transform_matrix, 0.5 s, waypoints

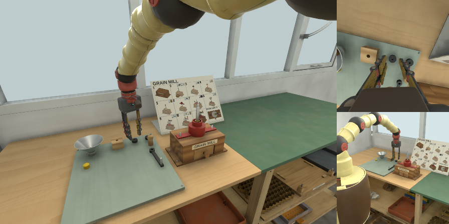R 824 -159 53, -1 0 -100, -9 -100 0, 40. Base. Camera 231 163 428, 68 -63 -38, -69 -73 -2
matrix: 0.996 -0.088 -0.011 0.824 -0.088 -0.996 -0.004 -0.159 -0.011 0.005 -1.000 0.053; gripper: 0.040
base: 0.000 0.000 0.000

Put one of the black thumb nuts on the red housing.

matrix: 0.999 -0.054 -0.011 0.823 -0.054 -0.999 -0.004 -0.159 -0.011 0.004 -1.000 0.027
